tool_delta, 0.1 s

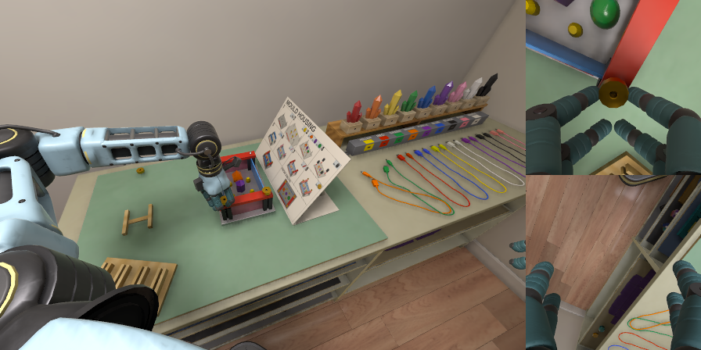R 473 332 105, 0 100 0, -76 0 65, 112, tips 19 -66 131, 19 66 131, -19 66 131, -19 -66 131. L -130 490 373, 0 100 -1, 67 0 -74, 23, tips 18 20 131, 19 -20 131, -19 -9 128, -19 9 128. Base. Head 27 45. Camera 606, 0 71 71, 100 0 0

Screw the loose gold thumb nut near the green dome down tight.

R500500500500500500500i500500500m500500500r500500500 L503490499500501568484t500492498i500512496m500500500r500500500 B500500500
